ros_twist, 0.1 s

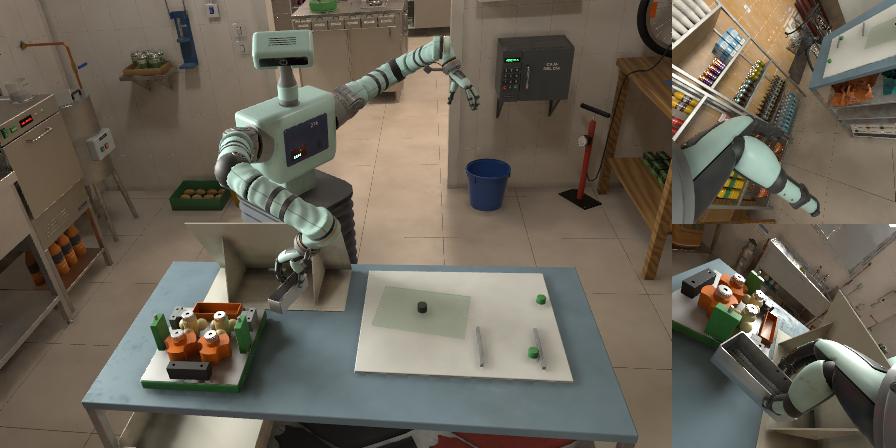R 479 -419 165, 1 -2 -100, -96 -29 -1, 32, tips 13 17 104, 20 61 105, 5 61 105. L 360 472 329, 0 0 -100, -100 0 0, 81, tips 13 10 103, 18 -89 104, 3 -89 105. Base. Camera 1388 -1046 1003, -64 56 -53, 69 71 -9

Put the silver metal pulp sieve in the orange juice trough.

right_twist: {linear: {x: -0.123, y: -0.082, z: 0.029}, angular: {x: -0.02, y: 0.04, z: -0.70}}
right_gripper: {position: 0.017}
right_thumb: {thumb_x: 0.000, thumb_y: 0.000, thumb_z: 0.000}
right_index: {index_x: 0.000, index_y: 0.000, index_z: 0.000}
right_middle: {middle_x: 0.000, middle_y: 0.000, middle_z: 0.000}
left_twist: {linear: {x: 0.000, y: 0.000, z: 0.000}, angular: {x: 0.00, y: 0.00, z: 0.00}}
left_gripper: {position: 0.081}
left_thumb: {thumb_x: 0.000, thumb_y: 0.000, thumb_z: 0.000}
left_index: {index_x: 0.000, index_y: 0.000, index_z: 0.000}
left_middle: {middle_x: 0.000, middle_y: 0.000, middle_z: 0.000}
cmd_vel: {linear: {x: 0.000, y: 0.000}, angular: {z: 0.00}}
